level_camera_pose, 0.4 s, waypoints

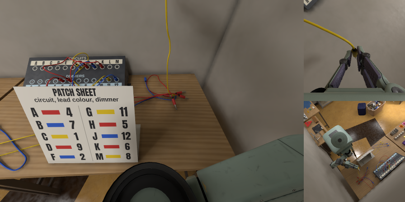R 41 -121 411, -58 8 81, -43 -87 -22, 15. Base. Head -2 47. Camera 1311, 0 73 68, 100 0 0
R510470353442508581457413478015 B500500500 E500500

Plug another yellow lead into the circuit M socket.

R512453354448497585465410475000
